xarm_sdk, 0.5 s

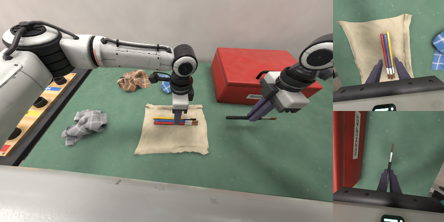R 428 -309 878, 0 0 -100, -100 -7 0, 9. L 418 -9 844, -1 0 -100, 100 7 -1, 44. Base. Head 6 54. Camera 142 7 1269, 58 6 -81, 10 -99 0
right.set_servo_cartesian([428.0, -308.8, 878.4, -179.9, -0.1, -85.8])
right.set_gripper_position(61)
left.set_servo_cartesian([418.1, -8.7, 844.3, -179.6, 0.1, 94.0])
left.set_gripper_position(292)
base.move(0.0, 0.0, 0.0)
head.move(5.8, 54.4)

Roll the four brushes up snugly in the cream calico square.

right.set_servo_cartesian([427.2, -236.9, 876.6, -179.9, -0.1, -85.8])
right.set_gripper_position(47)
left.set_servo_cartesian([446.7, 62.3, 862.7, -179.7, 0.9, 93.2])
left.set_gripper_position(272)
base.move(0.0, -0.1, 0.0)
